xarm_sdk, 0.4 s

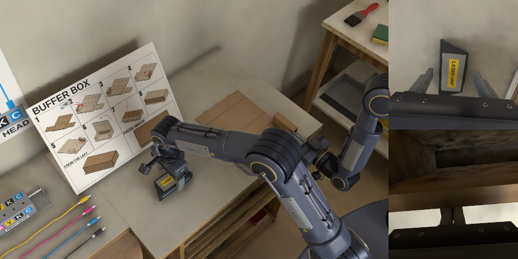R 480 31 23, 97 26 0, -26 97 0, 2. L 492 456 38, 0 0 -100, 97 25 0, 80. Base. Camera -88 682 1096, 53 -28 -80, -44 -90 2
right.set_servo_cartesian([480.5, 31.2, 23.3, 151.1, 89.8, 166.1])
right.set_gripper_position(13)
left.set_servo_cartesian([492.1, 456.2, 38.1, -180.0, 0.2, 104.6])
left.set_gripper_position(617)
base.move(0.0, 0.0, 0.0)

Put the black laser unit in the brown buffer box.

right.set_servo_cartesian([480.3, 31.0, 23.5, 146.3, 89.9, 161.2])
right.set_gripper_position(0)
left.set_servo_cartesian([491.3, 455.9, 15.2, -180.1, 0.2, 104.6])
base.move(0.2, -0.1, 0.0)
